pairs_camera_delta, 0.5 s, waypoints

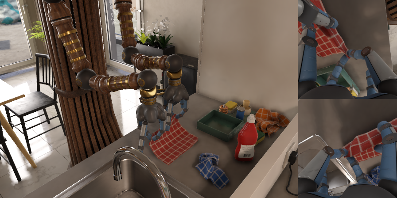R 17 174 1150, 8 90 43, 91 12 -41, 1, tips 0 -11 176, 116 0 177, -1 9 175, -129 0 171. L 137 87 1295, 7 90 44, -91 -12 40, 0, tips 0 12 176, 124 0 174, 1 -7 172, -115 0 177. Base. Camera 1686, -3 -88 -48

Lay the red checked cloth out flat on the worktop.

R: position x=-25 y=-3 z=+26 rotation rx=+2.6 ry=-1.3 rz=+2.2 grip=-1 thumb thumb_x=+0 thumb_y=+14 thumb_z=-9 index index_x=+0 index_y=+0 index_z=+0 middle middle_x=+0 middle_y=-20 middle_z=-14 ring ring_x=-1 ring_y=+0 ring_z=+0 | L: position x=-27 y=+2 z=+30 rotation rx=+2.6 ry=-1.2 rz=+2.2 thumb thumb_x=+0 thumb_y=-13 thumb_z=-8 index index_x=+5 index_y=+0 index_z=-4 middle middle_x=-1 middle_y=+15 middle_z=-10 ring ring_x=-1 ring_y=+0 ring_z=+0 | base forward=+0 left=+0 turn_left=+0.0
